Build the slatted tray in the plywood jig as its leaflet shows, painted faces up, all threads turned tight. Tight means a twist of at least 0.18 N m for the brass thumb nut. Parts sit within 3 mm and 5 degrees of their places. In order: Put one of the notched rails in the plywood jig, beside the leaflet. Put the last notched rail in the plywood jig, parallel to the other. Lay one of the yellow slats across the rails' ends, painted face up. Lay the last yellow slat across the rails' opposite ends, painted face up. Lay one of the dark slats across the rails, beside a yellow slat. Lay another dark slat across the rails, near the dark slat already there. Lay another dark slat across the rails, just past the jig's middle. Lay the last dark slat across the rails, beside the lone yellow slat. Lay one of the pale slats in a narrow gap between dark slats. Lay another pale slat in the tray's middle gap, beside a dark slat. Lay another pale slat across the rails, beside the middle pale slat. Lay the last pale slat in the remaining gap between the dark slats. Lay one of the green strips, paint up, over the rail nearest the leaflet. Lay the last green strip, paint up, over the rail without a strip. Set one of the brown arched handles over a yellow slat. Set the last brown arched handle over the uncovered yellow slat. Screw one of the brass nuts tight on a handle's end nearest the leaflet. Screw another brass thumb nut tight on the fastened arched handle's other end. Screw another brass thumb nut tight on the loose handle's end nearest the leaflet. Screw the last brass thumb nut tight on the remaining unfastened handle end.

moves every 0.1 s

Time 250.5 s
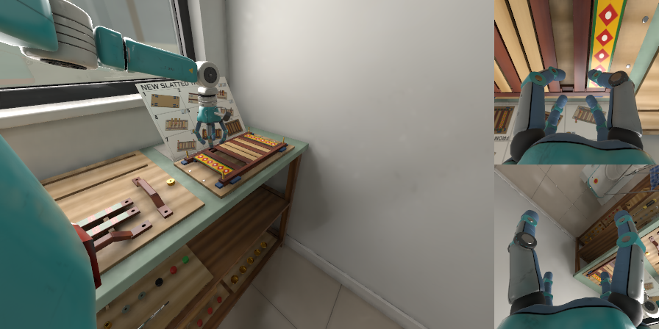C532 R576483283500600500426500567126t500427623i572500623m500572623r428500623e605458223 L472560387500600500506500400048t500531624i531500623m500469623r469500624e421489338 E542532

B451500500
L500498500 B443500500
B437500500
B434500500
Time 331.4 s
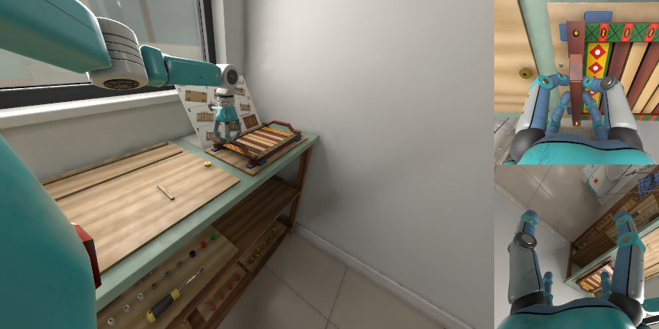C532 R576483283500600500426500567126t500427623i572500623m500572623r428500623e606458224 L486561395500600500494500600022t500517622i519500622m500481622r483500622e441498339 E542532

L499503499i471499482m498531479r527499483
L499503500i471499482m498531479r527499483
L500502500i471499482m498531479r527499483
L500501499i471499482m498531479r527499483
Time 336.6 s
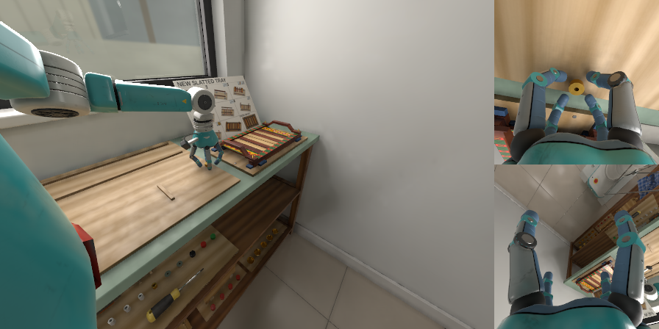C532 R576483283500600500426500567126t500427623i572500623m500572623r428500623e606458224 L469576376500600500405500468042t500528623i528500623m500473623r472500623e415509328 E542532

hold
hold
Lt500496500i496500500m500504500r504500500
hold
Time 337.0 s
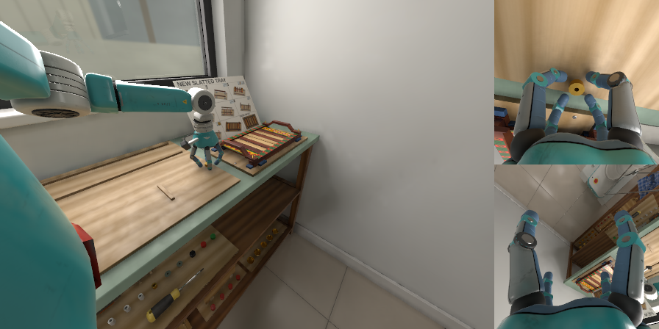C532 R576483283500600500426500567126t500427623i572500623m500572623r428500623e606458224 L469576376500600500405500468040t500527623i528500623m500473623r473500623e415509328 E542532

Lt500496500i496500500m500504500
Lt500496500i496500500m500504500r504500500
Lt500496500i496500500m500504500
Lt500496500i496500500m500499500r504500500
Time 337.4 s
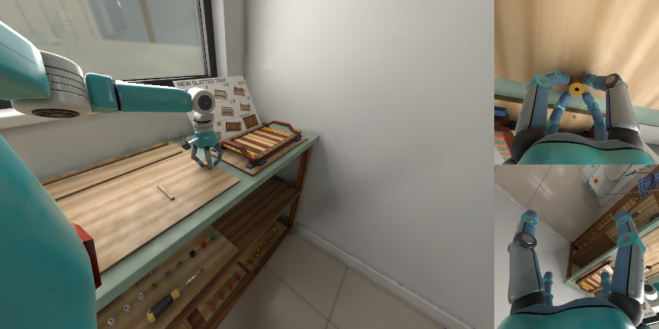C532 R576483283500600500426500567126t500427623i572500623m500572623r428500623e606458224 L469576376500600500405500468030t500521623i522500623m500477623r478500623e415509328 E542532

L499499499t500496500i496500500m500499500r504500500
Lt500496500i496500500r504500500
Lt500496500i496500500r504500500
Lt500496500i496500500r504500500
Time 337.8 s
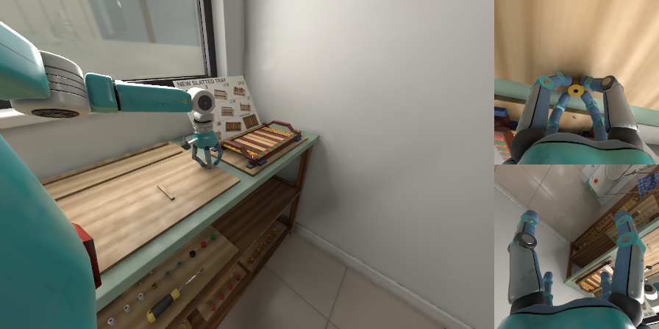C532 R576483283500600500426500567126t500427623i572500623m500572623r428500623e606458224 L469576376500600500405500468027t500517623i518500623m500476623r482500623e415509328 E542532

Lt500501500i495500500r504500500
Li495500500r504500500
Lt500497499i496500499m500504499r503500499
Lt500490496i488500494m500513495r512500494
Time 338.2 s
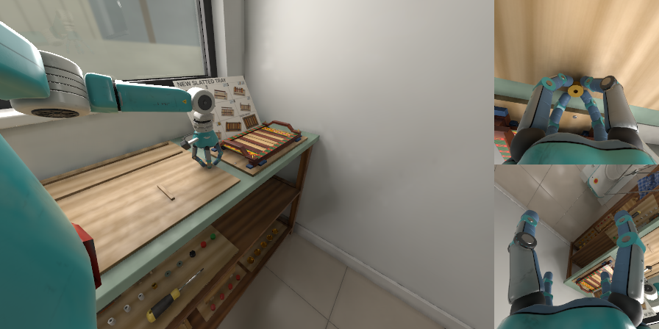C532 R576483283500600500426500567126t500427623i572500623m500572623r428500623e606458224 L469576376500600500405500468024t500515623i516500624m500478623r484500623e415509328 E542532

Lt500485493i480500488m500521490r520500488
Lt500486492i478500486m500519490r522500487
L500496499
L500491499r520500488
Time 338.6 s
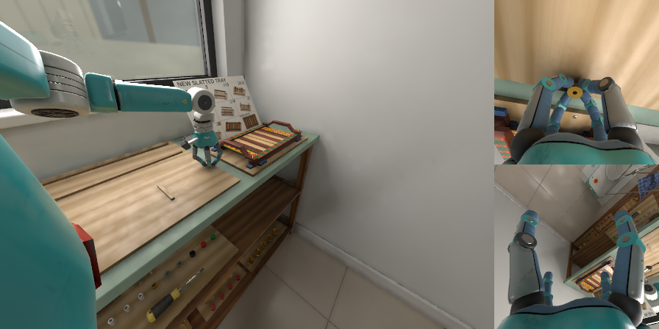C532 R576483283500600500426500567126t500427623i572500623m500572623r428500623e606458224 L469575375500600500405500468017t500512621i515500622m500481621r485500622e415509328 E542532

L500482500t500489494i480500488
L499473500
L499463502
L500455506
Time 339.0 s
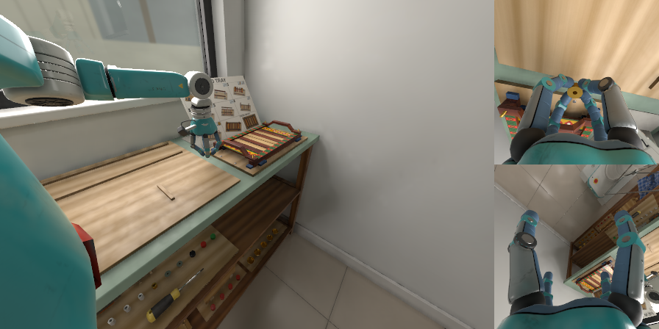C532 R576483283500600500426500567126t500427623i572500623m500572623r428500623e606458224 L469563376500600500405500468017t500512621i515500622m500481621r485500622e413504330 E542532

L501455512
L502464517
L502475518
L501483513
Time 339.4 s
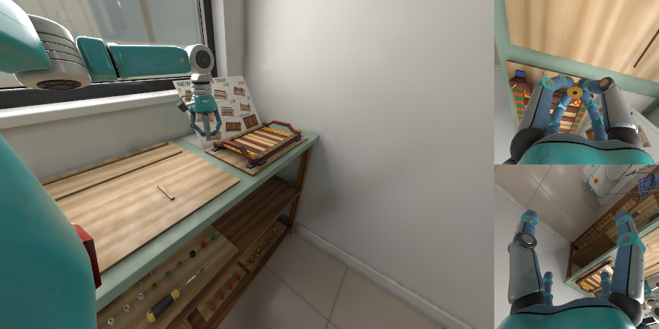C532 R576483283500600500426500567126t500427623i572500623m500572623r428500623e606458224 L470549383500600500405500468017t500512621i515500622m500481621r485500622e415497334 E542532

L500490506
L499495502
hold
hold
hold
